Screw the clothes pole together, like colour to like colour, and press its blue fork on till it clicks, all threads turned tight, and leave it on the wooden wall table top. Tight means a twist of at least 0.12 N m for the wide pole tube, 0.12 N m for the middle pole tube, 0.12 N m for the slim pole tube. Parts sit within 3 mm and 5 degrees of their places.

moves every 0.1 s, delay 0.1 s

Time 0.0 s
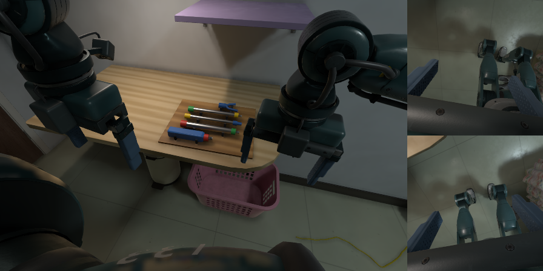C544 R533570305501600500592499461110e600528275 L457557304500600500592500460110e384502286 E524544

hold
R500497500 L500497500
R500490500e500491500 L500490500e500491500
R500483500e500482500 L500483500e500482500
R500480500e500479500 L500480500e500478500
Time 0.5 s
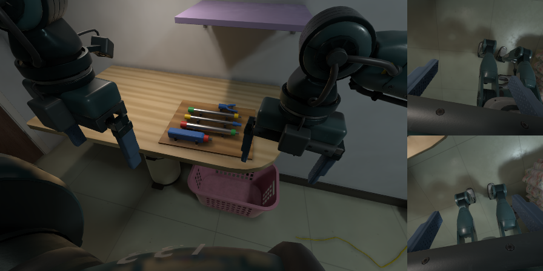C544 R533569305501600500592499461110e600529275 L457556304500600500592500460110e384503286 E524544

R500482500e500481500 L500482500e500480501
R500487500e500487500 L500487500e500486501
Re500495500
R500500500
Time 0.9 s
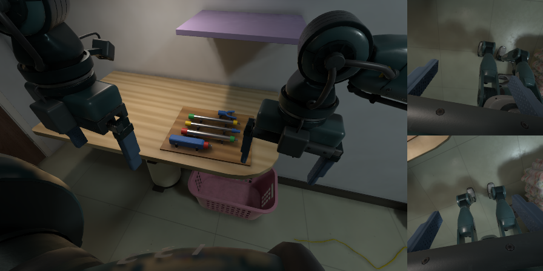C544 R533570305501600500592499461110e600528276 L457557304500600500592500460110e384502286 E524544

hold
hold
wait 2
B501503501
B503506502
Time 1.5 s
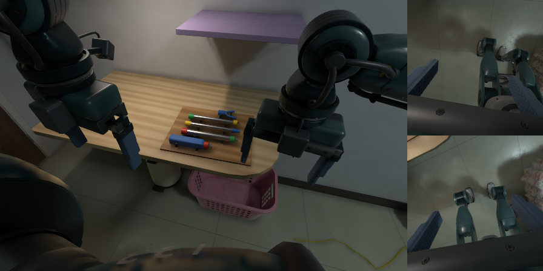C544 R533570305501600500592499461110e600528276 L457557304500600500592500460110e384502286 E524544

B505510504
B506514505
B507518506
B508521507
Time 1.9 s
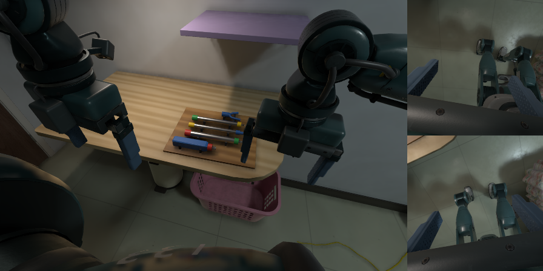C544 R533570305501600500592499461110e600528276 L457557304499600500592501460110e384502286 E524544

B510524508
B511526509
B512529511
B513532512
